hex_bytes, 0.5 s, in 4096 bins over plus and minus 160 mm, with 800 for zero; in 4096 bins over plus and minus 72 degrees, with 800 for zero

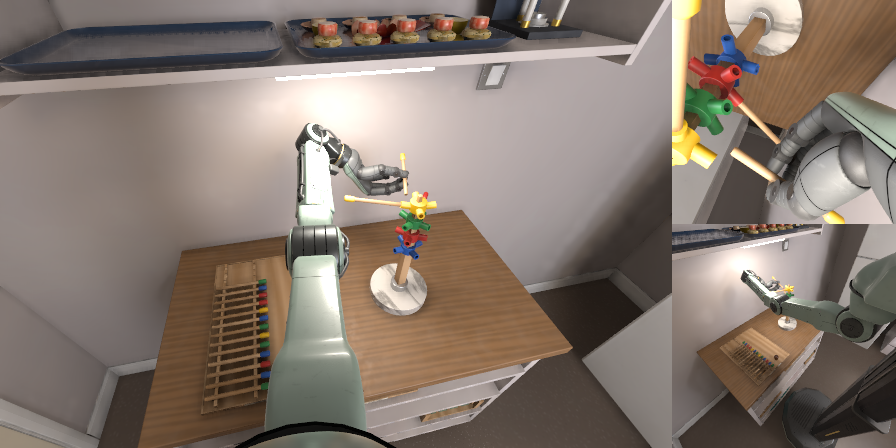R 179 462 675, 99 -9 -7, 10 98 17, 5, tips 19 42 149, 31 66 150, 8 66 150, -13 51 67. Base. Head -11 43. Camera 821, 0 68 73, 100 0 0

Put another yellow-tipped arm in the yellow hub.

7F277B9138187F37EEFFF800800800800800800800800800800800800800800800800800
